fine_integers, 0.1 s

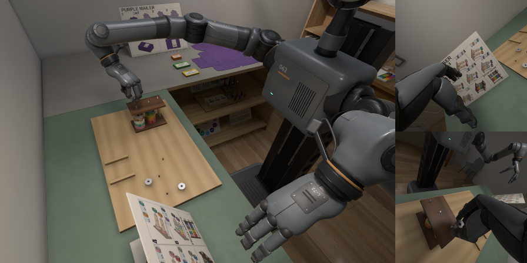R 621 -301 176, 1 0 -100, -53 85 -1, 18, tips 16 28 124, 25 63 125, 6 62 124, -14 43 56. L 499 322 269, 0 0 -100, -100 0 0, 96, tips 17 13 122, 29 -106 123, 6 -107 125, -18 -107 121. Base. Camera 707 388 660, -34 -62 -71, -90 44 5
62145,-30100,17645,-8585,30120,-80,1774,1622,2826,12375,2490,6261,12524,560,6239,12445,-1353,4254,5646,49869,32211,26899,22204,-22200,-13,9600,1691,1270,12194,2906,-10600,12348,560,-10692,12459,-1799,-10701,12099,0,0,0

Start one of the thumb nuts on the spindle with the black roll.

61789,-29614,17091,-9262,29946,56,313,1778,4069,12068,2391,5508,12297,560,5781,12277,-1341,4243,5657,49857,32169,26908,22206,-22206,-6,9600,1691,1270,12194,2906,-10600,12348,560,-10692,12459,-1799,-10702,12099,-5,4,1
